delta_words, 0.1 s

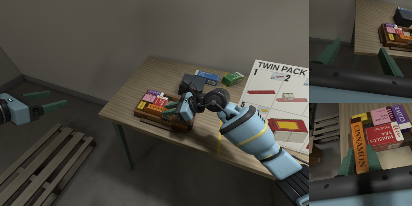R 50 447 390, -74 60 30, 37 0 93, 26. L -333 326 334, 44 44 79, 88 -1 -48, 81. Base. Head 0 46. Camera 527, 0 72 70, 100 0 0

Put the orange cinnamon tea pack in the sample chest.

R left 1 down 3 away 1 tipaway 0 close 3 L right 0 B500500500 E499500
